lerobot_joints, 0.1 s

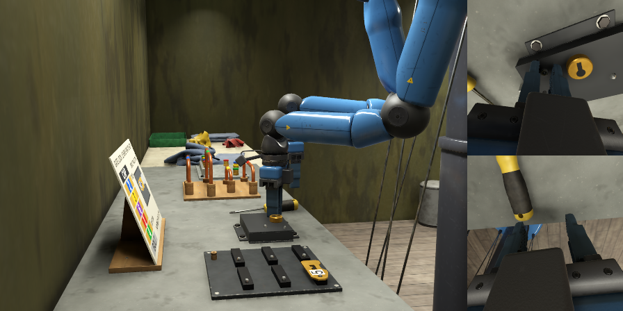R joints 10 -24 120 0 -97 -16, 284 -254 78, 0 0 -100, 9 -100 0, 56. L joints -44 9 82 0 -91 -167, 375 -69 40, 0 0 -100, 52 86 0, 18. Torso joints 845. Base. Camera 625 1065 356, -13 -98 -14, -99 13 -1
{"right_j1.pos": 10.4, "right_j2.pos": -23.6, "right_j3.pos": 120.2, "right_j4.pos": -0.2, "right_j5.pos": -96.8, "right_j6.pos": -15.5, "right_grip.pos": 59, "left_j1.pos": -44.0, "left_j2.pos": 8.7, "left_j3.pos": 82.1, "left_j4.pos": 0.1, "left_j5.pos": -90.7, "left_j6.pos": -167.2, "left_grip.pos": 19, "t1.pos": 845.0, "forward.pos": 0.0, "left.pos": 0.0, "turn_left.pos": 0.0}

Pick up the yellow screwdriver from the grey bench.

{"right_j1.pos": 10.4, "right_j2.pos": -23.6, "right_j3.pos": 120.2, "right_j4.pos": -0.2, "right_j5.pos": -96.8, "right_j6.pos": -15.5, "right_grip.pos": 59, "left_j1.pos": -44.0, "left_j2.pos": 8.7, "left_j3.pos": 82.1, "left_j4.pos": 0.1, "left_j5.pos": -90.7, "left_j6.pos": -167.2, "left_grip.pos": 26, "t1.pos": 845.0, "forward.pos": 0.0, "left.pos": 0.1, "turn_left.pos": 0.0}
